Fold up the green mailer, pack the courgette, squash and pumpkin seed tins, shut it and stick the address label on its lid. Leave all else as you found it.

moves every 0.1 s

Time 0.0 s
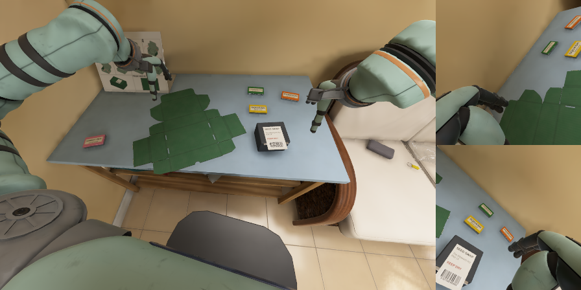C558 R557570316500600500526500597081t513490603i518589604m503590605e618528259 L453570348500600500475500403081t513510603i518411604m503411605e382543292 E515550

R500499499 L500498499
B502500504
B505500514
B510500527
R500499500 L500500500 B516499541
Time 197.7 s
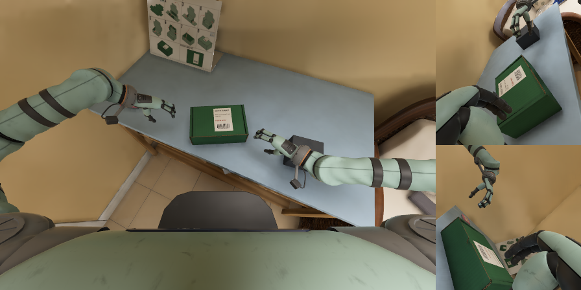C565 R538617306455579542442439554058t512504605i518574605m503574605e630557256 L449609329508600503405509471057t513496604i518426605m504426606e374564269 E500557

L500498498
hold
R499498499
R499498499 L501499499
hold
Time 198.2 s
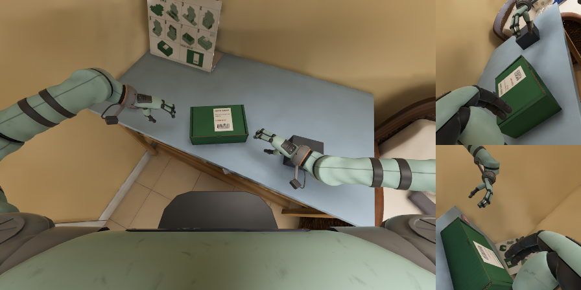C565 R538617306455579542442439554058t512504605i518574605m503574605e630557256 L449609329508600503405509471057t513496604i518426605m504426606e374564269 E500557

hold
hold
hold
hold
hold
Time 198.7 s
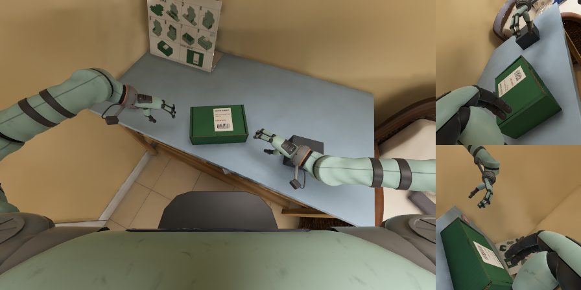C565 R538617306455579542442439554058t512504605i518574605m503574605e630557256 L449609329508600503405509471057t513496604i518426605m504426606e374564269 E500557

hold
hold
hold
hold
hold
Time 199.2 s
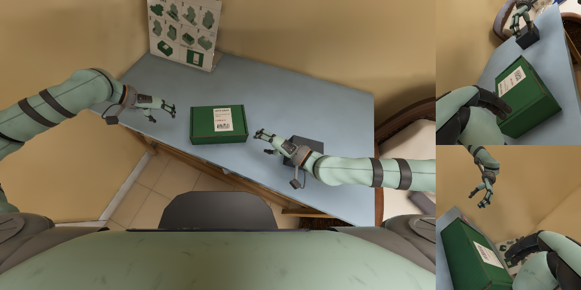C565 R538617306455579542442439554058t512504605i518574605m503574605e630557256 L449609329508600503405509471057t513496604i518426605m504426606e374564269 E500557

done
